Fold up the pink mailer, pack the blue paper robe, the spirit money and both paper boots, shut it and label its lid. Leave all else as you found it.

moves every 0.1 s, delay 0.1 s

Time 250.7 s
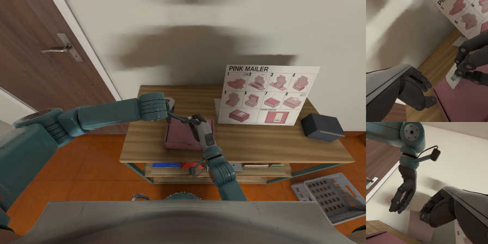C556 R505611322456544578504414550000t515540623i521550624m504554625e554611207 L483615331500600502492502400023t515472624i521435625m504434625e409574293 E500556

R501500500
hold
hold
hold
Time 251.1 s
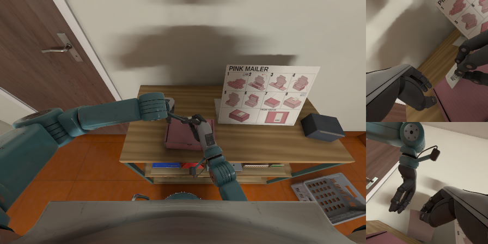C556 R506611322456544578504414550000t516541624i522550625m504554625e554611207 L483615331500600502492502400023t515472624i521435625m504434625e409574293 E500556

R501510498501497500500 L502502500501501493500
R502519496501495500500 L505504501503501487500
R501522493500496500500 L506506500504501484500
R500521491 L506506500504502484500
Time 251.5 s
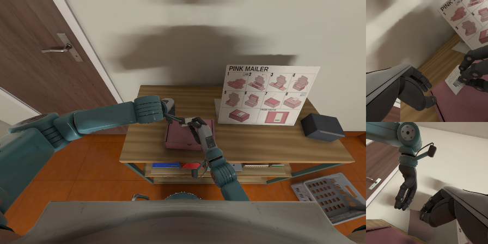C556 R506616321453543577502413550000t516541624i522550625m504554625e558611208 L485616332512599504492505400023t515472624i521435625m504434625e406576290 E500556

R500519490 L506506500504502484500
R500517491 L506506500504501484500
R500516493 L507506500504501484500
R500515494 L509507500504502485500e492509485
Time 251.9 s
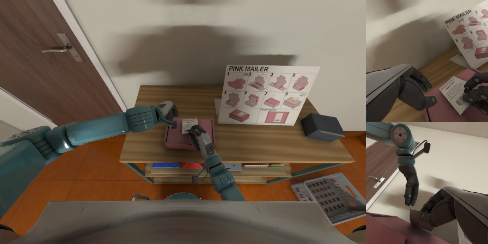C556 R506625317452543576501413550000t516541624i522550625m504554625e559610206 L490618332538592510492514401023t515472624i521435625m504434625e399582281 E500556

R500513495 L519511499503501489500
R500511496 L529515496501501493500
R500507498 L530518496
L523521496
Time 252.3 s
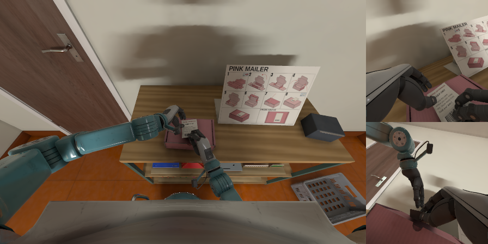C556 R506629315452543576501413550000t516541624i522550625m504554625e558610205 L499623331548587511492517402023t515472624i521435625m504434625e402587279 E500556

L513520497
R500500500 L506517498
L501515499e503504497
L500514500e501503497
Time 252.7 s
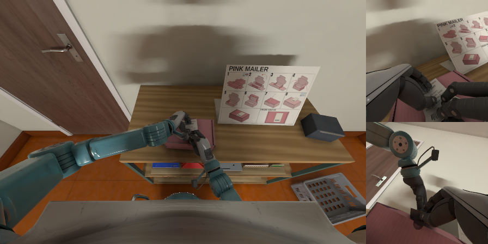C556 R506630316452544576501413550000t516540624i522551625m504553625e558610206 L504631330548587511492517402022t516472624i521435625m504434625e409593277 E500556

R500499500500499500500t504514495i498489495 L499513500e501503497
R499499500t505516494i498488495 L499513500t498501501e502504497
Rt505517493i499487494m500497499 Le502504497
Lt498499500i500502500
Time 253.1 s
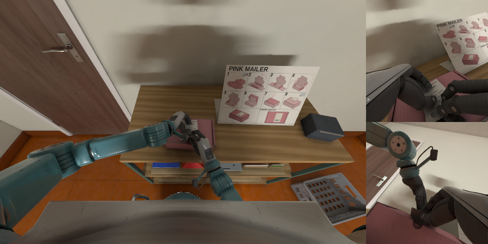C556 R506630316452544576501414550000t515541624i521551625m504552624e559611206 L504631330549587511491518402022t517471624i521435625m505433625e408592278 E500556

Rt505518493i498486494 Lt499495499i500504499m500503499
Rt502509497i497493497m500499499 L498507502t499492498i500506498
Rt499500500i499500500m500501500 L496497504t499493499i500504499
Rt501499500i502501500 L495491504t499497499
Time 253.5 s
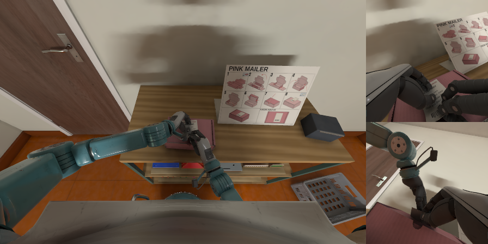C556 R506630315452544576501414550000t515541624i520551625m504552624e559610206 L503631330548587511491517402013t517466623i521440624m505435624e408592277 E500556

Rt500498500i501502500m500502500e509501504 L497491503t499508502i500494502m499498502
Rt500498500i501502500m500503500e517502507
Rt500497500i501503500m500503500e519502509
Rt500493500i500507500m500506500e518501510
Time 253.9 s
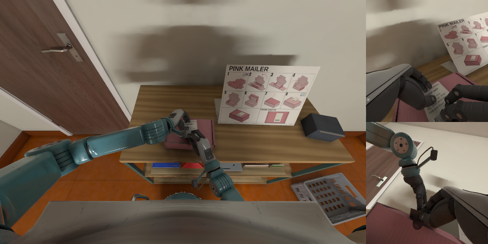C556 R506629315452544576501414550001t515538624i522553625m504555624e562611207 L502628331548587511492517402021t515471624i521435626m504434626e407591278 E500556

Rt500492500i500507500e516500509 L499500500
Rt500492500m500504501
hold
Rt500495501
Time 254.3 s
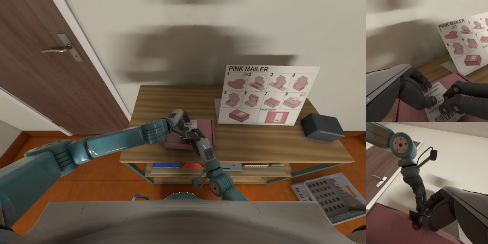C556 R506629315452543576501413550013t516532623i522561625m504561625e568611210 L502629331548587511492517402023t515472624i521434626m504434626e407591278 E500556

R500500500t499495501
Rt499495501
Rt499495501
hold
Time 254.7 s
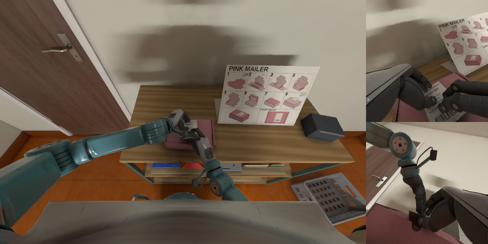C556 R506629316452543576501413550015t515531624i522561625m504561625e568611210 L502629331548587511492517402023t515472624i521434626m504434626e407591278 E500556

hold
Rt500497501
Re493500496
Re487499492
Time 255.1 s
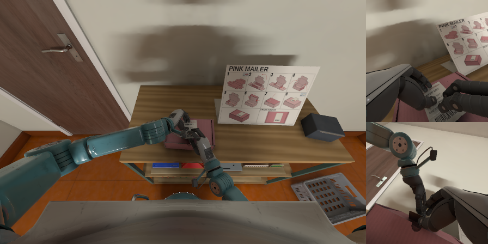C556 R506629316452543576501413550016t515530624i522561625m504561625e567611210 L502629331548587511492517402023t515472624i521434626m504434626e407591278 E500556

Rt500498501e484499491
Re484499492
Re484499492
Re483498493
